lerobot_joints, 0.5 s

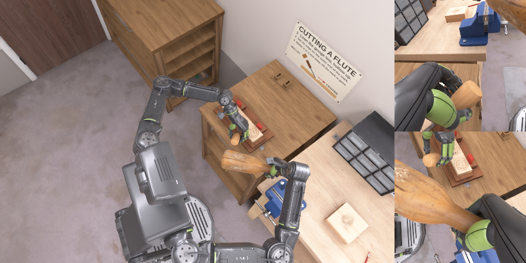R joints 84 24 -69 81 96 -90 10, 478 -48 1074, -45 -11 -89, 53 76 -36, 0, tips 14 46 120, 21 48 124, 4 44 121, -12 46 118, -27 55 108. L joints 68 62 -74 99 112 -55 -15, 455 193 978, -29 -29 -91, -68 73 -2, 32, tips 15 -23 124, 21 -70 125, 4 -69 125, -12 -65 122, -27 -66 109. Torso joints 464. Base. Camera 95 -264 2278, 14 39 -91, 93 -38 -2
{"right_j1.pos": 84.1, "right_j2.pos": 24.4, "right_j3.pos": -69.1, "right_j4.pos": 81.0, "right_j5.pos": 95.6, "right_j6.pos": -90.3, "right_j7.pos": 10.3, "right_grip.pos": 0, "right_thumb_x.pos": 13.9, "right_thumb_y.pos": 45.9, "right_thumb_z.pos": 120.3, "right_index_x.pos": 21.2, "right_index_y.pos": 48.3, "right_index_z.pos": 124.1, "right_middle_x.pos": 3.5, "right_middle_y.pos": 43.9, "right_middle_z.pos": 120.7, "right_ring_x.pos": -11.9, "right_ring_y.pos": 46.3, "right_ring_z.pos": 118.3, "right_little_x.pos": -26.9, "right_little_y.pos": 54.5, "right_little_z.pos": 108.2, "left_j1.pos": 67.9, "left_j2.pos": 61.6, "left_j3.pos": -74.2, "left_j4.pos": 98.5, "left_j5.pos": 111.8, "left_j6.pos": -55.4, "left_j7.pos": -14.7, "left_grip.pos": 33, "left_thumb_x.pos": 14.7, "left_thumb_y.pos": -22.6, "left_thumb_z.pos": 124.2, "left_index_x.pos": 20.6, "left_index_y.pos": -70.4, "left_index_z.pos": 125.0, "left_middle_x.pos": 3.8, "left_middle_y.pos": -68.8, "left_middle_z.pos": 124.8, "left_ring_x.pos": -12.4, "left_ring_y.pos": -64.6, "left_ring_z.pos": 121.7, "left_little_x.pos": -27.3, "left_little_y.pos": -66.1, "left_little_z.pos": 108.9, "t1.pos": 464.1, "forward.pos": 0.0, "left.pos": 0.0, "turn_left.pos": 0.0}

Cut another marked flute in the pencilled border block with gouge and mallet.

{"right_j1.pos": 83.9, "right_j2.pos": 24.4, "right_j3.pos": -68.7, "right_j4.pos": 80.4, "right_j5.pos": 96.5, "right_j6.pos": -90.4, "right_j7.pos": 9.9, "right_grip.pos": 0, "right_thumb_x.pos": 21.8, "right_thumb_y.pos": 77.4, "right_thumb_z.pos": 101.5, "right_index_x.pos": 17.4, "right_index_y.pos": 14.9, "right_index_z.pos": 101.0, "right_middle_x.pos": 5.4, "right_middle_y.pos": 38.8, "right_middle_z.pos": 117.2, "right_ring_x.pos": -11.9, "right_ring_y.pos": 46.3, "right_ring_z.pos": 118.2, "right_little_x.pos": -27.0, "right_little_y.pos": 55.1, "right_little_z.pos": 108.2, "left_j1.pos": 68.0, "left_j2.pos": 62.1, "left_j3.pos": -73.9, "left_j4.pos": 98.8, "left_j5.pos": 112.1, "left_j6.pos": -55.7, "left_j7.pos": -14.8, "left_grip.pos": 18, "left_thumb_x.pos": 18.5, "left_thumb_y.pos": -59.5, "left_thumb_z.pos": 110.3, "left_index_x.pos": 20.4, "left_index_y.pos": -49.6, "left_index_z.pos": 119.4, "left_middle_x.pos": 3.9, "left_middle_y.pos": -58.8, "left_middle_z.pos": 121.0, "left_ring_x.pos": -12.0, "left_ring_y.pos": -60.2, "left_ring_z.pos": 120.4, "left_little_x.pos": -27.2, "left_little_y.pos": -66.1, "left_little_z.pos": 108.9, "t1.pos": 464.3, "forward.pos": 0.1, "left.pos": 0.1, "turn_left.pos": 0.0}
